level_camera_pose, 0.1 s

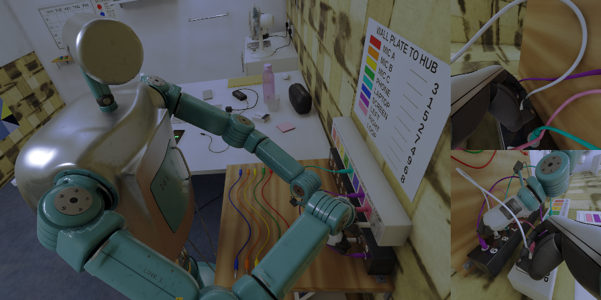R 252 610 408, 63 77 -14, 6 13 99, 0, tips 19 39 104, 20 54 106, 7 44 64. L 256 752 454, 64 77 4, 8 -12 99, 0, tips 18 -37 105, 19 -53 107, 6 -43 65. Base. Camera 778, -9 60 79, 99 15 0
R563652352563577486506513599000t500500500i500500500m500500500 L564688364564577504508488599000t500500500i500500500m500500500 B500500500

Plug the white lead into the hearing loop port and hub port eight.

R565652351563576486506512599000t501515492i502486491m500501499 L566688364564577504508489599000t502486493i503513492m500499499
